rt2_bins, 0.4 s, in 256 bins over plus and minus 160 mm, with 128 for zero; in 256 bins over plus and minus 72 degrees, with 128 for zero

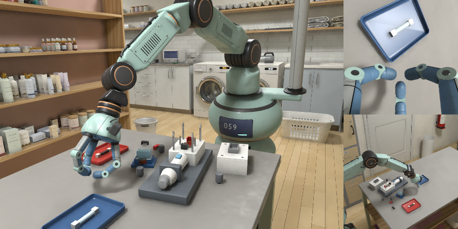R 728 -162 852, 53 -1 -85, 41 -87 27, 16, tips 0 -16 132, 14 8 132, -14 8 132. Base. Camera 1120 284 1145, -84 -47 -26, -48 88 -3

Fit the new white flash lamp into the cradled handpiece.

0 183 167 125 128 127 128 225 128 128 128 128 128 128 128 128 128 128 128 128
